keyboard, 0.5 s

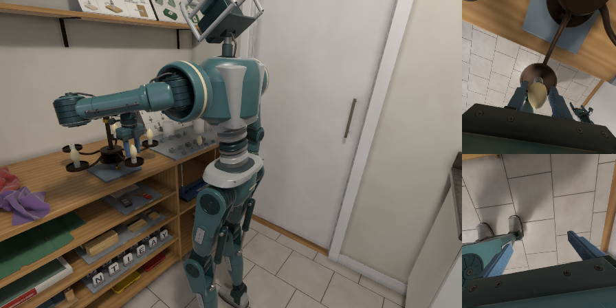R 117 939 1250, 0 100 0, 52 0 85, 110. L -413 461 1014, 0 100 0, 47 0 88, 43. Base. Camera 1421, 2 41 91, 100 -5 0

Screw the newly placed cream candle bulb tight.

L> d1 q59
